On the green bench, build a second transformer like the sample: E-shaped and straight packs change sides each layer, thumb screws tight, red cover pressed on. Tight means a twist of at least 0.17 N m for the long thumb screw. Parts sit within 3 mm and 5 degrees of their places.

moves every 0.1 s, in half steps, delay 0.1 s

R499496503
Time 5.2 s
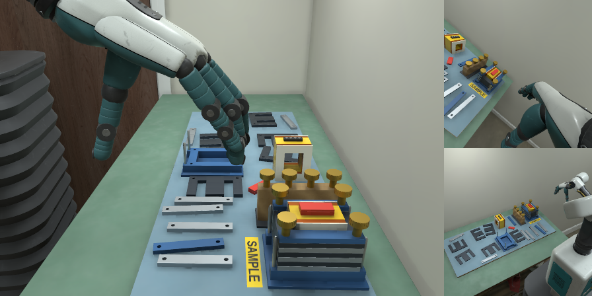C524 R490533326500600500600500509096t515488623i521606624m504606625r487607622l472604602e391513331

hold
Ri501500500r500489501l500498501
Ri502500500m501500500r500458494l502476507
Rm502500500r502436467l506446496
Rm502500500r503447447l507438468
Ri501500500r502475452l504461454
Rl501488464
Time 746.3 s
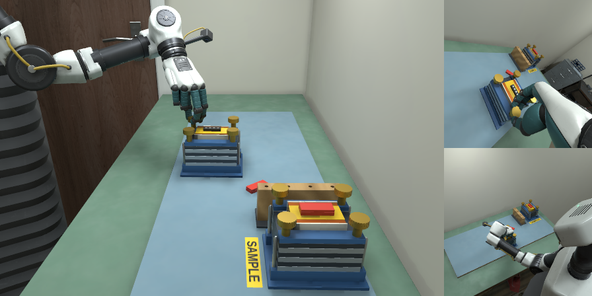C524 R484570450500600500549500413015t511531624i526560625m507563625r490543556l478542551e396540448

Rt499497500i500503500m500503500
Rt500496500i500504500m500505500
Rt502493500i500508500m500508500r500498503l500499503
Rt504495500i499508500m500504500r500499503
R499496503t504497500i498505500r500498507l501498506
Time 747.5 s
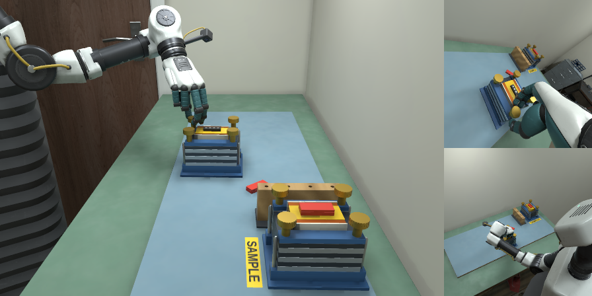C524 R484570450500600500550500413030t514524624i524569625m507570625r490541564l478540558e396540448

R498498501500444500500r500499501
R497496499500408500500r500499501
R496496499499390498500
R496494499501386497500
R498496501502384499500
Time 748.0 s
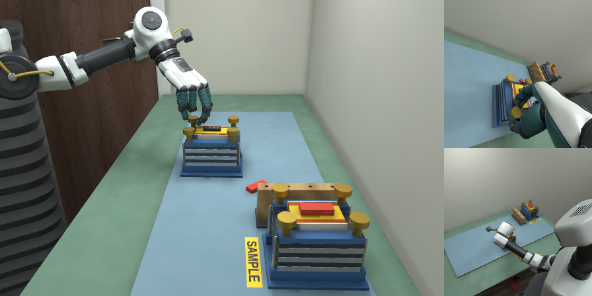C524 R484570450500600500590500457030t514524624i524569625m507570625r490540566l479540559e387543432

R499494503502384499500
R499496503502388499500
R499496503502390499500
R499496503502392499500
R498494501502394499500
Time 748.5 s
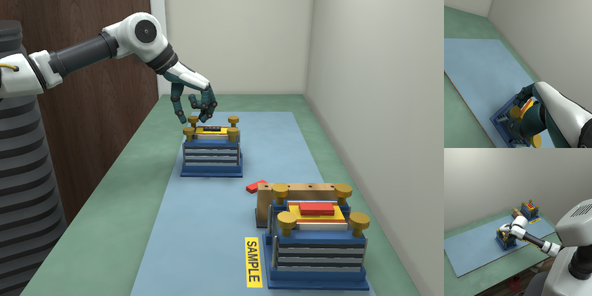C524 R484570450500600500591500541030t515524624i524569625m507570625r490540566l479540559e390536408

R498494501503398501500
R501494502503400501500
R501494504502426499500
R499494503502464499500
hold
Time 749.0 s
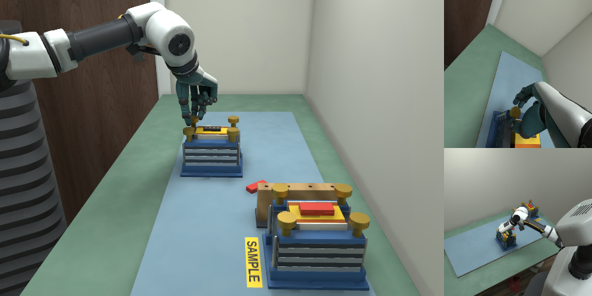C524 R484570450500600500532500595030t515524624i524569625m507570625r490540566l479540559e403526402

Rt500502500i500498500m500498500
R498496501t500511500i500488500m500488500
R498496501500500500500
Rt501503500i500499500m499498500
Rt501511497i499498498m499497497r500500499
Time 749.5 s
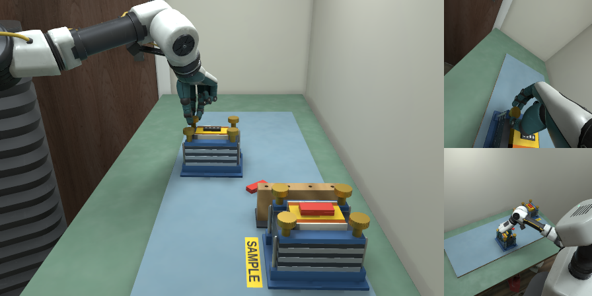C524 R484570450500600500528500596019t515529625i524562626m507563626r490540566l479540559e404525402

Rt503523491i498492496m499491494r500500497l500500498
R499498503t504532486i498485494m499485492
Rt503530487r500500497l501500497
Rt503531487i497484494m499484493r500500497
Rt503530487l501501498
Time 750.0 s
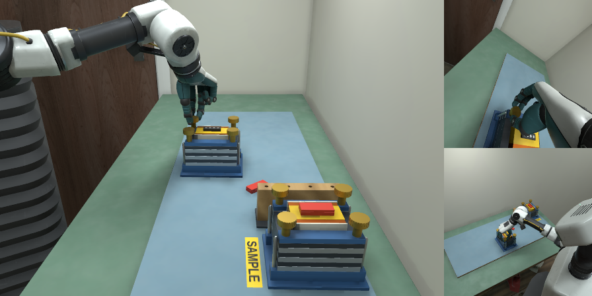C524 R484570449500600500528500596015t515532624i525562625m506563624r490540563l479540557e404525402

Rr500500497l500500498
Rl500500498
R501496502500504500500r500501497l500500498
R501496502500516500500
R501496502500528500500r500501498l500501498
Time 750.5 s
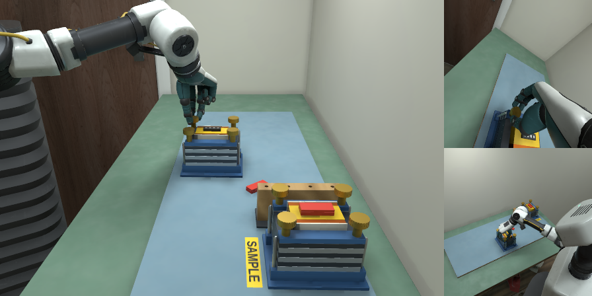C524 R484570449499600500530500595015t515531624i523562625m505562624r490541559l479540553e404525402

R501496504500534500500
R501496504499534498500t504531487m501485494r500501498
R501496502499534498500
R503496501499536498500i498486495l500501499
R503496501500536500500
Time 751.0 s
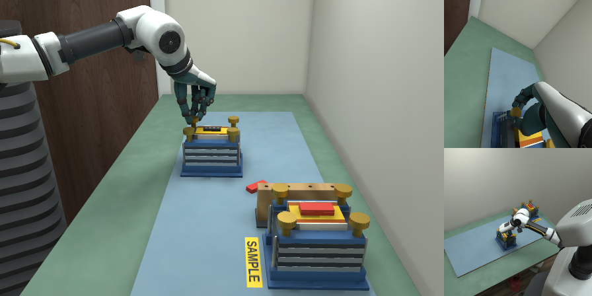C524 R483570450500600500555500584015t511532624i524561624m507563625r490542556l478541552e399527400

R503496501500536500500t509531486m498484492r499501499
R503496501500536500500
R503496501499536498500
R503496501499536498500t512531486m499483492r500501500
R502496499499534498500
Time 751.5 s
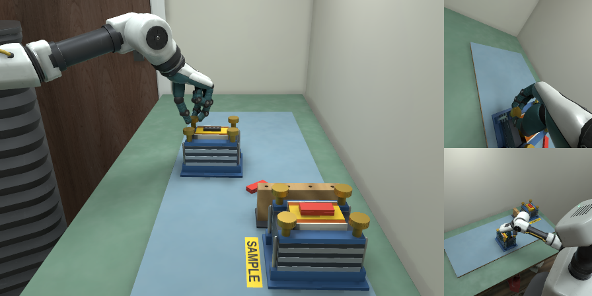C524 R483570450500600501577500564014t509532623i524559624m506563625r490543556l478542551e394531401

R502496499498526501500
R502496499498518501500
R502496499498514501500
R502496499499512498500t513531486
R502496499499512498500
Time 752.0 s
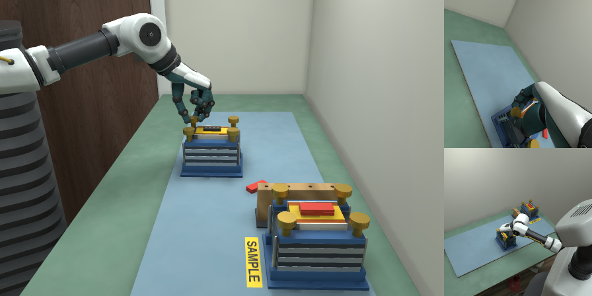C524 R483570450499600501587500550014t510532623i524560625m506563625r490543556l478542551e391534405

R502496499497516499500
R502496499498524501500
R503496501500528500500
R500496500500524500500
R500496500498518501500t513531486i496486494
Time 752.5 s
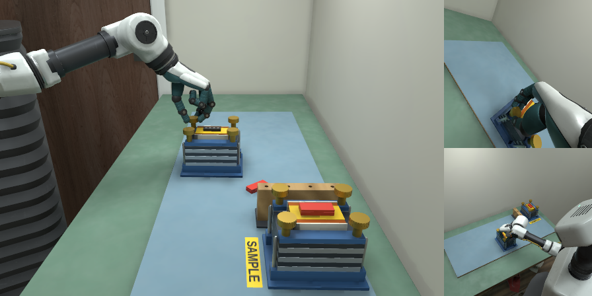C524 R484570450500600501594500533014t511532623i525560625m506563625r490543556l478542551e389537409

R502496499498514501500
R500496500497514499500
R500496500499514498500
R500496500500512500500
R500496500500512500500
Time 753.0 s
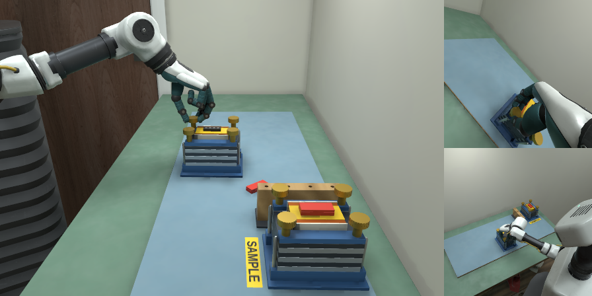C524 R484570450500600501597500524015t512532623i523561625m505563625r490543556l478542551e388538412

R500496500498512501500
R500496500498514501500
R500496500498514501500t513532486
R500496500499514498500
R500496500499512498500
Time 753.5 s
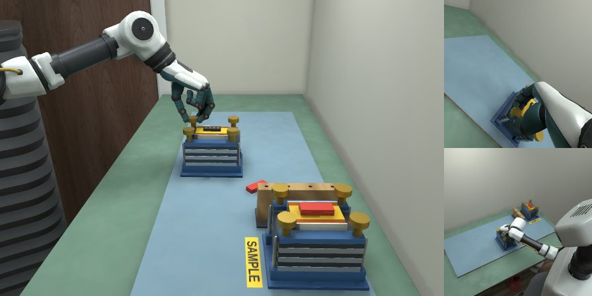C524 R484570450500600501599500515015t512532624i523561625m505563625r490543556l478542551e387539415

R498496501500500500500
hold
hold
hold
hold
R499496503500514500500
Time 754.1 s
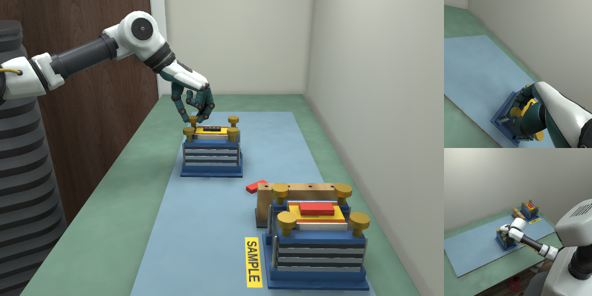C524 R484570450500600501599500514015t513532624i523561625m505563625r490543556l478542551e387540415

R498496501500528500500t514532485
R498496501500536500500
R498496501498538501500
R498496501498538501500
R498496501500538500500
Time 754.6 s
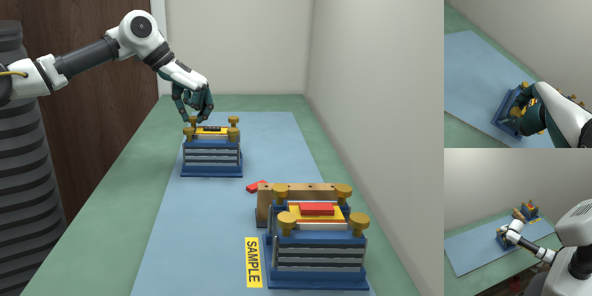C524 R484570450500600501600500491015t513532624i523561625m505563625r490543556l478542551e387542424

R498496501500536500500
R498496501500538500500
R498496501498538501500
R498496501498536501500
R496496501498528501500
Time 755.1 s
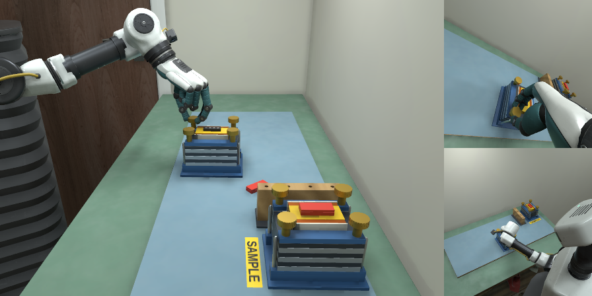C524 R484570450500600501593500464015t513532624i523561625m505563625r490543556l478542551e387543432

R496496501499520498500
R498496501500496500500
hold
hold
R498496501500502500500
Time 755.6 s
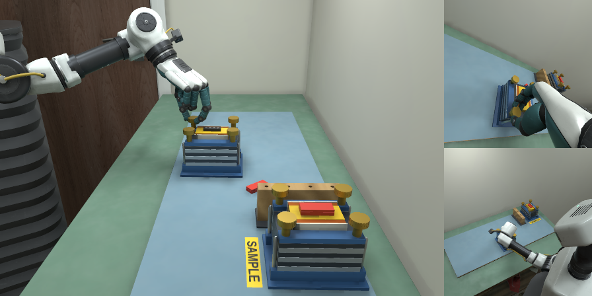C524 R484570450500600501590500457015t514532624i523561625m505563625r490543556l478542551e388543434

hold
R498496501500504500500
R498496501500514500500
R498496501500524500500
R498496501500532500500
R498496501500498500500
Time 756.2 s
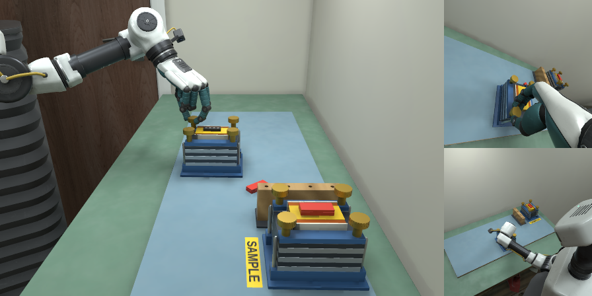C524 R484570450500600501587500451015t513532624i523561625m505563625r490543556l478542551e389543436

hold
hold
hold
hold
R499496503500514500500
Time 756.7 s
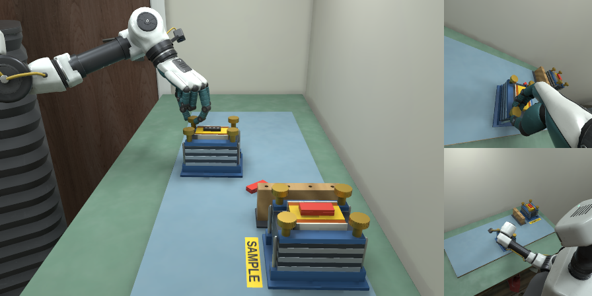C524 R484570450500600501588500452015t515532624i523561625m505563625r490543556l478542551e389543436

R499496503500528500500
R499496503500534500500
R498496501500498500500
hold
hold
